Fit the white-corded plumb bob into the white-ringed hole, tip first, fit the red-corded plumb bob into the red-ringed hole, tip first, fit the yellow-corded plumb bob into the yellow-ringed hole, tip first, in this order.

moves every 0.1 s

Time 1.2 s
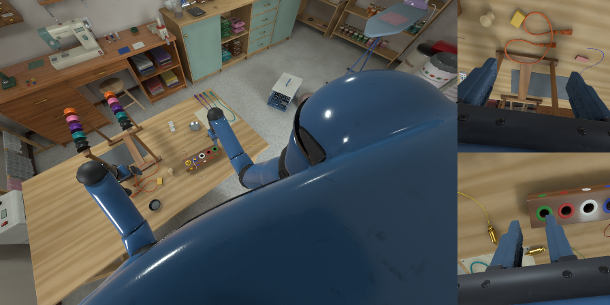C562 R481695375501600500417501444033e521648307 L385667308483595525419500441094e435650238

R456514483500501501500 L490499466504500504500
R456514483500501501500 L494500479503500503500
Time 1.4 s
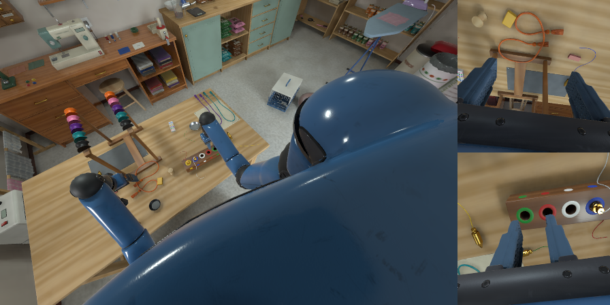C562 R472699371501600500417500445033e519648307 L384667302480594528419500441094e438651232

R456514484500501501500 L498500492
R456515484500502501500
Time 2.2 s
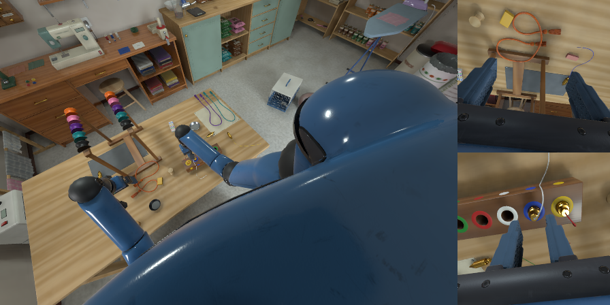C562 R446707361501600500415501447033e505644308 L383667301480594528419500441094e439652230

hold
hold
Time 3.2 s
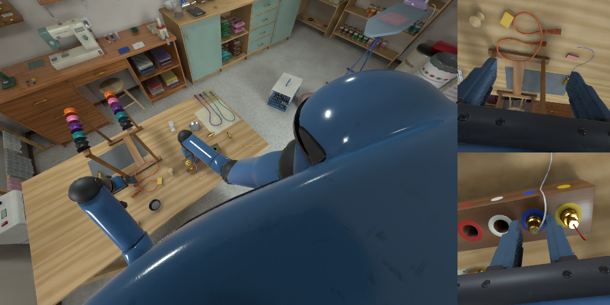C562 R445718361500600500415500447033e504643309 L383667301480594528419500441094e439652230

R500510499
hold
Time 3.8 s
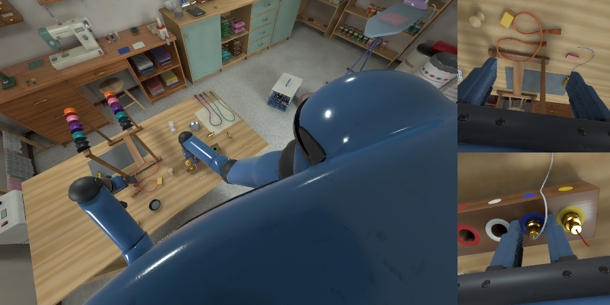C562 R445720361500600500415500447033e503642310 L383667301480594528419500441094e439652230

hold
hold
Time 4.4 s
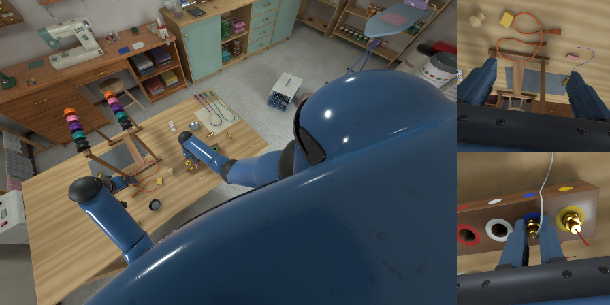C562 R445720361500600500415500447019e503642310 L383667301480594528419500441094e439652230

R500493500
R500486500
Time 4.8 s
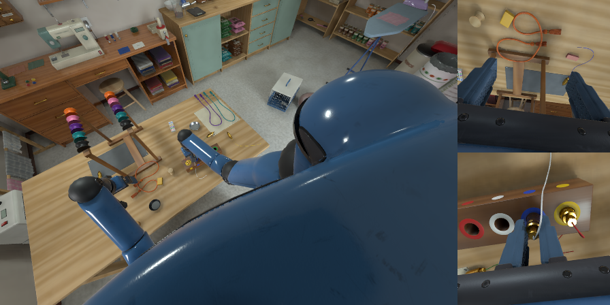C562 R445715361500600500415500447019e505643309 L383667301480594528419500441094e439652230

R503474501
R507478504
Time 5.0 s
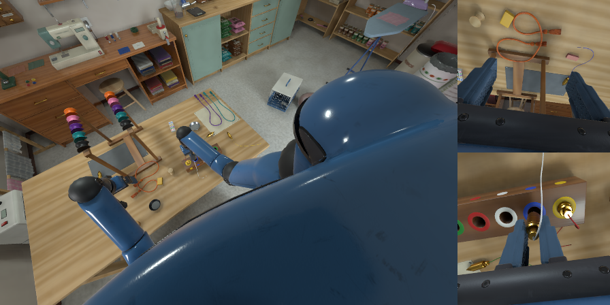C562 R446709362500600500415500447019e505644308 L383667301480594528419500441094e439652230

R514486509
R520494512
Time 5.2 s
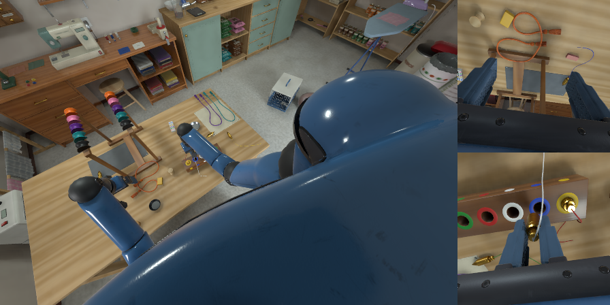C562 R449706364500600500415500447019e507644309 L383667301480594528419500441094e439652230

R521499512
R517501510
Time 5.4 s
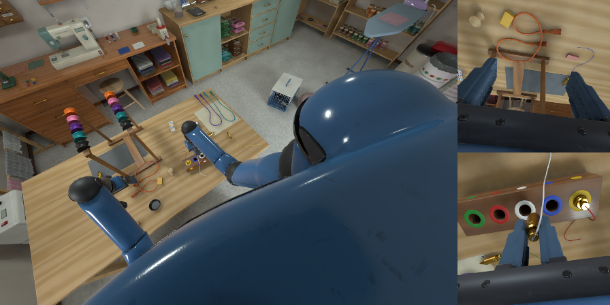C562 R453706366500600500415500447019e509645309 L383667301480594528419500441094e439652230

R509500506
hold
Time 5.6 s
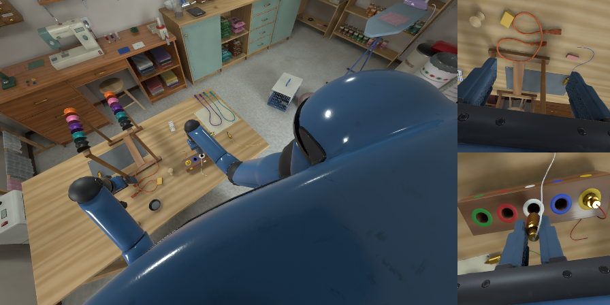C562 R455706368500600500415500447019e510645309 L383667301480594528419500441094e438652230

hold
hold
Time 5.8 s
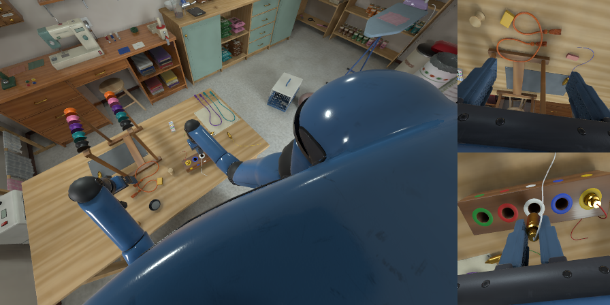C562 R455706368500600500415500447019e510645309 L383667301480594528419500441094e439652230

hold
R500504499
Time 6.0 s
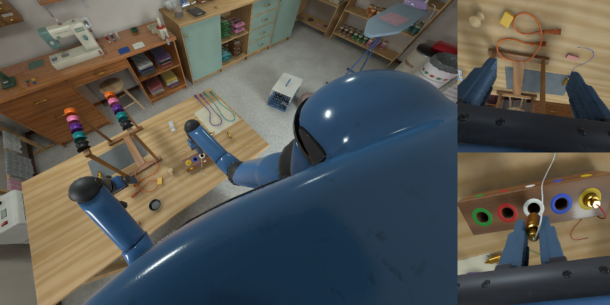C562 R455706368500600500415500447019e510645309 L383667301480594528419500441094e439652230

R500510499
R500514499
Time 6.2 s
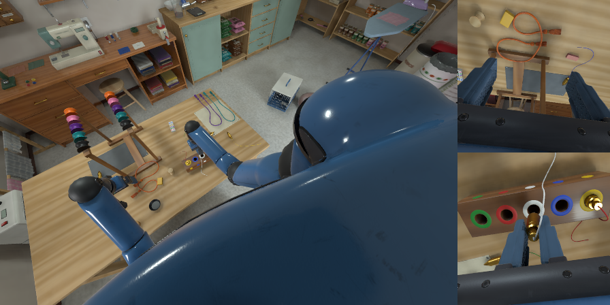C562 R455708367500600500415500447019e510645309 L383667301480594528419500441094e439652230

R500515499
R500514499
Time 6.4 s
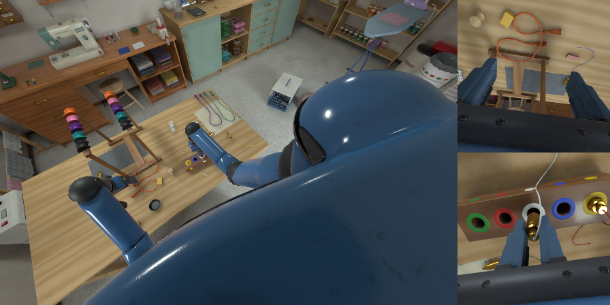C562 R455712367500600500415500447019e510645309 L383667301480594528419500441094e439652230

R500514500
R500514500
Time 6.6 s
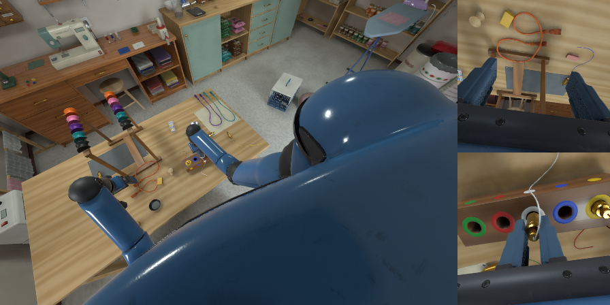C562 R455715367500600500415500447019e509645309 L383667301480594528419500441094e439652230

R500513500
R500511500
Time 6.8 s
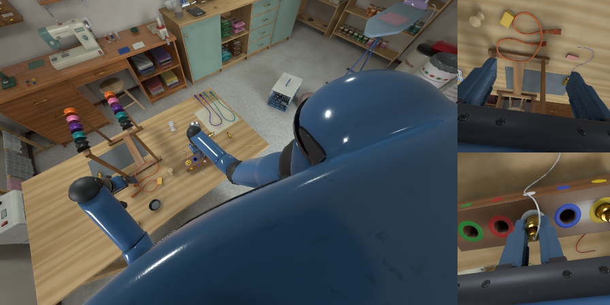C562 R455718367500600500415500447019e509644310 L383667301480594528419500441094e439652230

R500508500
R500504499
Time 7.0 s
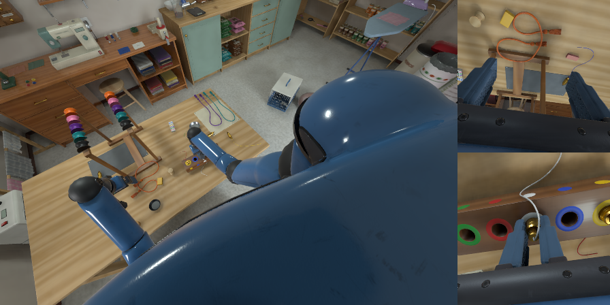C562 R455720367500600500415500447019e509644310 L383667301480594528419500441094e439652230

R500501499
hold
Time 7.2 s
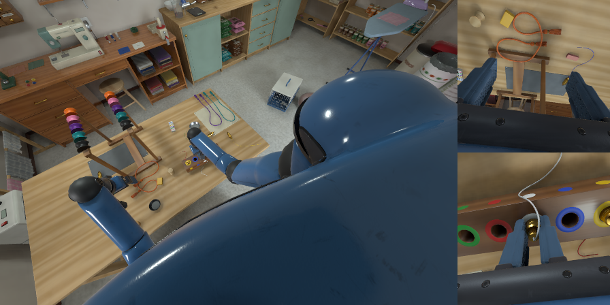C562 R455721367500600500415500447019e508644310 L383667301480594528419500441094e439652230

hold
hold
R500500500500500499512
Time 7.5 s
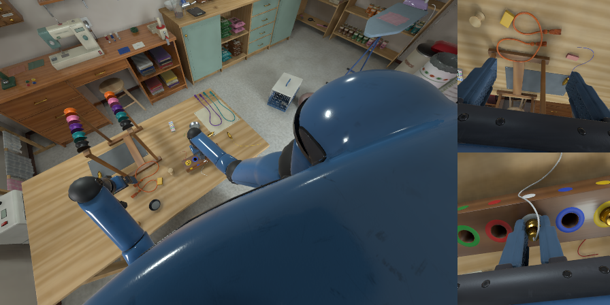C562 R455721367500600500415500447019e508644310 L383667301480594528419500441094e439652230

hold
R500499500
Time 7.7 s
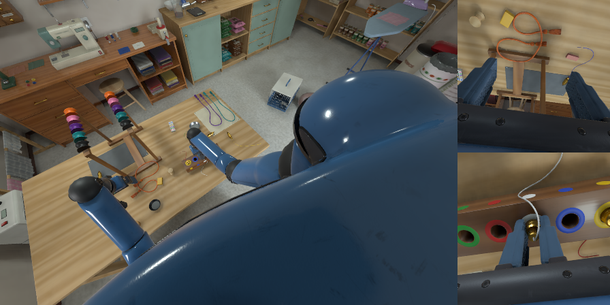C562 R455721367501600500415501447019e508644310 L383667301480594528419500441094e439652230

hold
hold
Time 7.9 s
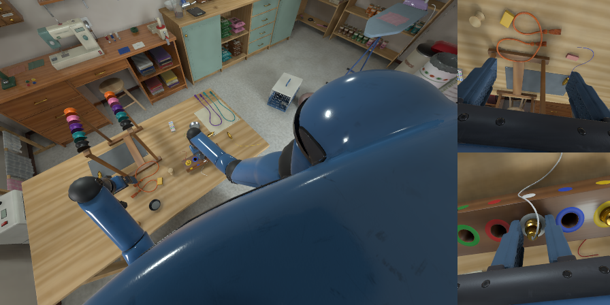C562 R455721367501600500415501447031e508644310 L383667301480594528419500441094e439652230

hold
R500496500
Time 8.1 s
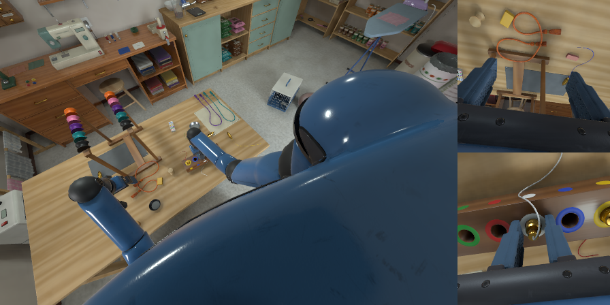C562 R455720367501600500415501447031e508644310 L383667301480594528419500441094e439652230

R500487500
R499479499
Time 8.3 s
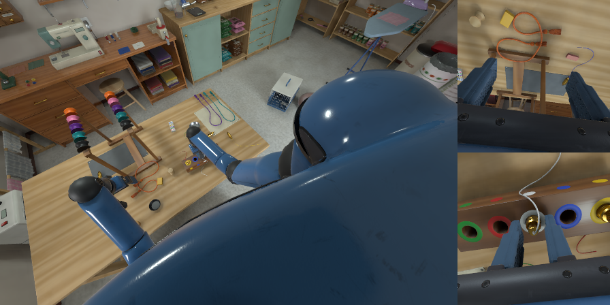C562 R455717367501600500415501447031e509644310 L383667301480594528419500441094e439652230

R496474497
R489475493
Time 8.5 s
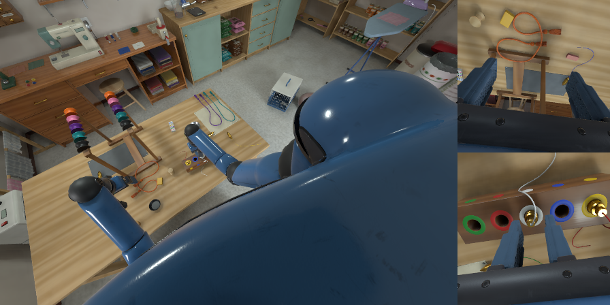C562 R454711366501600500415501447031e509645309 L383667301480594528419500441094e439652230

R479483487
R471492483500500501500
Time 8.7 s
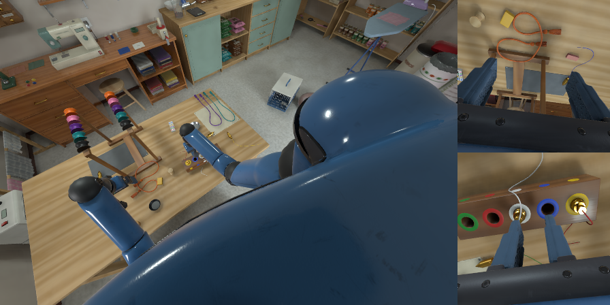C562 R448708363501600500415501447031e507644309 L383667301480594528419500441094e438652230

R468497481
R469498481
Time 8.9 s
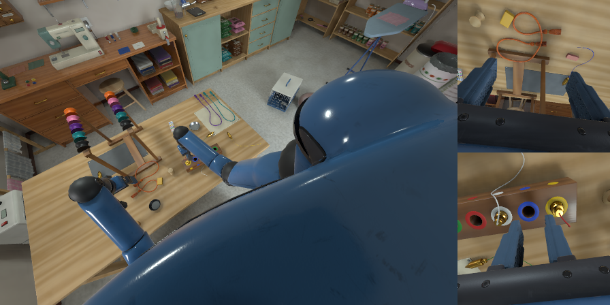C562 R441708359500600500415500447031e504643308 L383667301480594528419500441094e439652230

R473498484
R481499489
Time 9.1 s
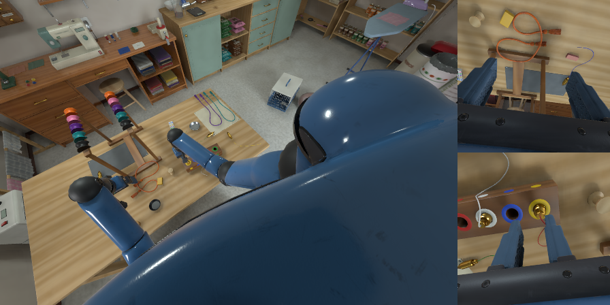C562 R436707356500600500415500447031e501642308 L383667301480594528419500441094e439652230

R491499495
R499500498
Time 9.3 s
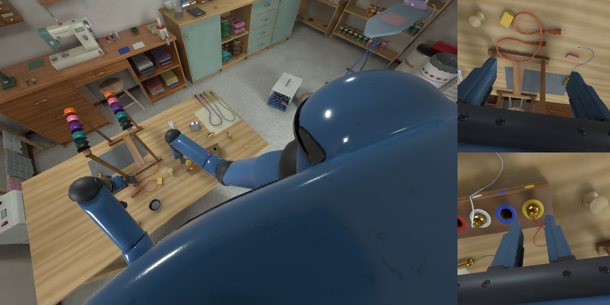C562 R435707355500600500415500447031e499641308 L383667301480594528419500441094e439652230

hold
hold
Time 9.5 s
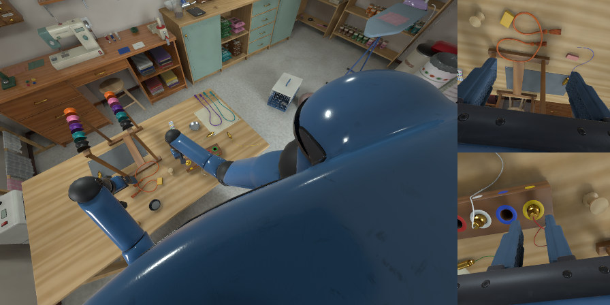C562 R435707355500600500415500447031e499641308 L383667301480594528419500441094e438652230

R500506500
R501512500
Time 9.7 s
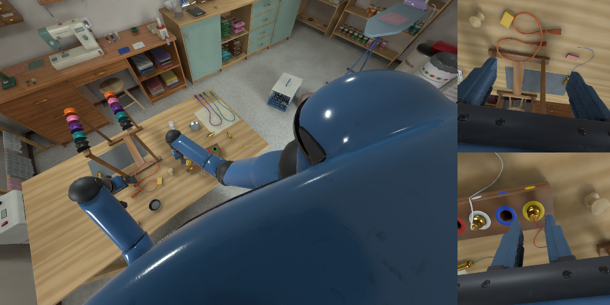C562 R435709355500600500415500447031e499641308 L383667301480594528419500441094e439652230

R501516500
R501518500
